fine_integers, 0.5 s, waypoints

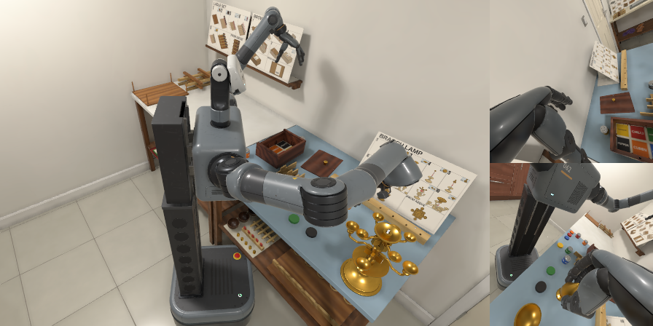R 498 -180 273, 0 0 -100, -59 81 0, 19, tips 16 27 123, 25 63 124, 6 61 124, -14 43 56. L 399 548 496, 1 0 -100, -98 20 -1, 96, tips 17 13 122, 29 -106 123, 6 -107 125, -18 -107 121. Base. Camera 40 -809 966, 10 77 -63, 100 -9 5
49770,-18044,27250,-9685,29839,47,1857,1594,2693,12329,2500,6333,12412,560,6067,12406,-1355,4267,5607,39918,54837,49627,-19868,24293,-73,9600,1687,1270,12194,2906,-10601,12348,560,-10693,12458,-1799,-10700,12100,0,0,0

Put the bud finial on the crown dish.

57916,-28686,34195,-5664,30823,-78,385,1751,4169,11946,2401,5559,12160,560,5400,12131,-1344,4271,5599,39931,54853,49602,-19883,24309,-48,9600,1685,1264,12196,2906,-10598,12349,560,-10690,12459,-1799,-10703,12099,0,2,-2
